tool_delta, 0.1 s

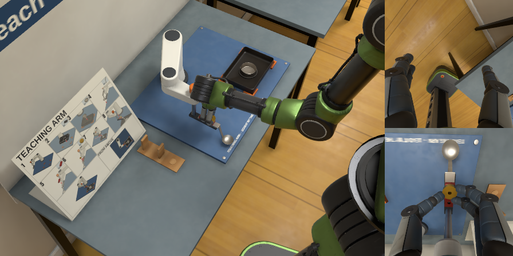R 74 1196 880, 0 100 0, -42 0 -91, 14, tips 0 -16 144, 12 20 146, -12 11 144. L -251 1133 199, -12 99 8, -19 -10 98, 126, tips 0 75 145, 12 -74 147, -12 -74 147. Base. Camera 2092, 1 82 57, 100 -1 0

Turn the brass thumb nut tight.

R501500500500500500495t500499500i500500501m500499500 L500500500500500500500 B500500500
